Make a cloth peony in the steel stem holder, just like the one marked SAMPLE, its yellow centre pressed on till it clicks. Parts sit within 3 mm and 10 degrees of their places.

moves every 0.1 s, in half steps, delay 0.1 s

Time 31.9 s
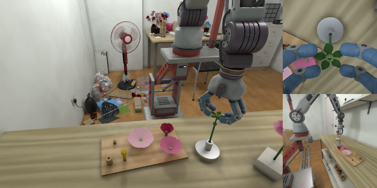C532 R562585350500600500569500427029t518476630i518522630m482522631r482478631e562445405

R500524500
R500526500
R501524498
R500520500
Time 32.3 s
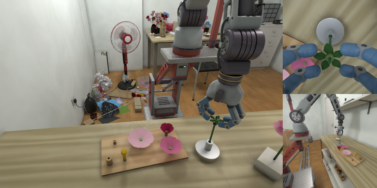C532 R562590350500600500569500427029t518476630i518522630m482522631r482478631e562449401

R500510500
hold
hold
Rt500500502i500499502m500499502r500501502
Rt500493508i500510511m500511511r500490511
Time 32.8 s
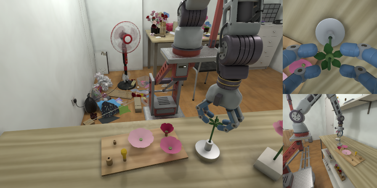C532 R562592350500600500569500427030t518476630i518522630m482522631r482478631e562450400

Rt500471517i500531517m500531517r500470517
Rt500459514i500541514m500541514r500459514
Rt500462506i500536505m500535505r500465505
Ri500520500
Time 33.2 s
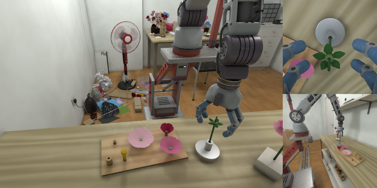C532 R562592350500600500569499427085t518448647i518550648m482551648r482450648e562450400

Rt500491498i500512498m500512498r500488498
Rt500497499
hold
Rt500499500
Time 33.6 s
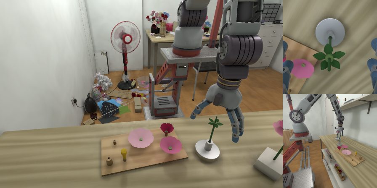C532 R562592350500600500569500427126t518426647i518573647m482574647r482426647e562450400

R500490500
R500474500
R497448501
R495422502
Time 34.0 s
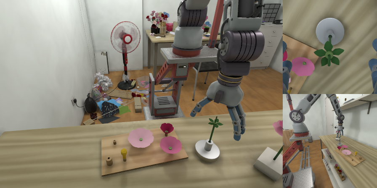C532 R562589350500600500569499427126t518426647i518573647m482574647r482426647e562448402

R471422503
R435448509
R408486513t500504500i500496500m500496500r500503500
R401518514t500507500i500493500m500493500r500507500
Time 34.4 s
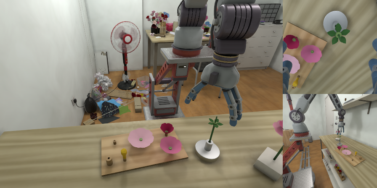C532 R550576352501600500569499427126t518427647i518572647m482573647r482427647e556440411

R403542513t500510500i500490500m500491500r500509500
R406556512t500510500i500490500m500490500r500510500
R409560514t500507500i500496500m500496500r500504500
R410562512t500499500i500497500m500496500r500504500
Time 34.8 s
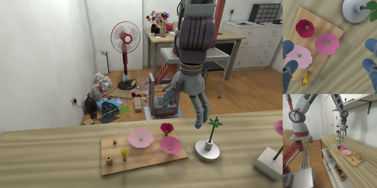C532 R530586354501600500569499427106t518439647i518561647m482562647r482438647e543446406

R409562514t500499500
R409562514t500501500
R412560513t500502500i500496500m500497500r500503500
R412560513t500509501i500484501m500485501r500515501
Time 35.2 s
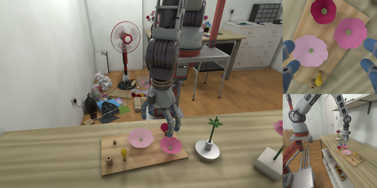C532 R514598356501600500569499427104t518439647i518560647m482560647r482440647e533453403

R423554510t500500499i500499500m500500499r500499500
R442540508t500499499i500505499m500504499r500496499
R466524505
R485510503
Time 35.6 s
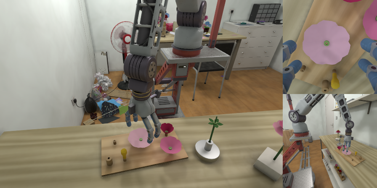C532 R499608358501600500569499427100t518441646i518557647m482557647r482442647e521463401

Ri500502500
hold
hold
R500514500
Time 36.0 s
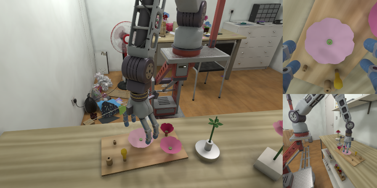C532 R498608358501600500569499427103t518441646i518560646m482559646r482441646e520464400

R500530500
R502544501
R502544501
R502534501
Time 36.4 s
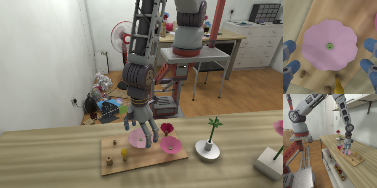C532 R498616359501600500569500427103t518441646i518560646m482559646r482441646e518470397

R499522502
R500510500
hold
hold
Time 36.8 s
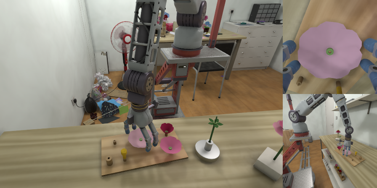C532 R498619359501600500569499427103t518441646i518560646m482559646r482441646e518472396

Rt500503500i500498500m500498500r500502500
Rt500506500i500495500m500494500r500505500
Ri500494500r500505500
Ri500494500m500494500r500506500
Ri500494500m500494500r500506500
Rt500501500i500494500m500494500r500506500
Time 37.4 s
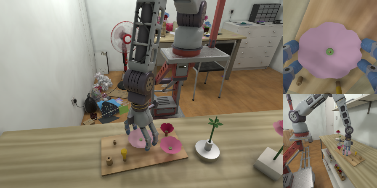C532 R498619359501600500569499427091t518446646i518554646m482553646r482447646e518472396

Ri500499500m500499500r500501500
Ri500496501m500496501r500505501
Rt500501501
hold
hold
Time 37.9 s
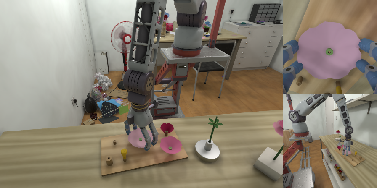C532 R498619359501600500569499427090t518446647i518552647m482551647r482447647e518472396

R500490500
R500478500
R504456500
R514440498
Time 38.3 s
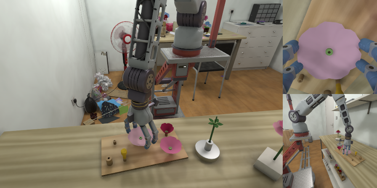C532 R499614359500600500569499427090t518446647i518552647m482551647r482447647e519468398

R539430493
R564430490
R578432488
R582434489
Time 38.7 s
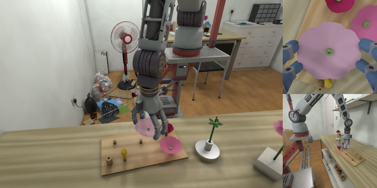C532 R508601357500600500569500427090t518446647i518552647m482551647r482447647e526459401

R585436488
R583436487
R583436487
R582434488
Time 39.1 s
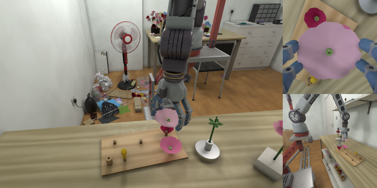C532 R526588355500600500569500427090t518446647i518552647m482551647r482447647e539448405

R582434488
R583436487
R588442487
R588450487
